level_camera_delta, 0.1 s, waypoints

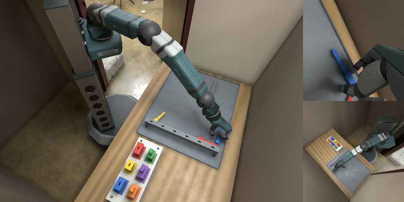R 322 806 359, -9 94 -32, 96 0 -29, 17, tips 15 25 125, 15 70 126, 7 44 74. Base. Camera 828, 0 81 58, 100 0 0

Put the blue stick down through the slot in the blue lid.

R502500494503504500499t500500500i500500500m500500499 B500500500
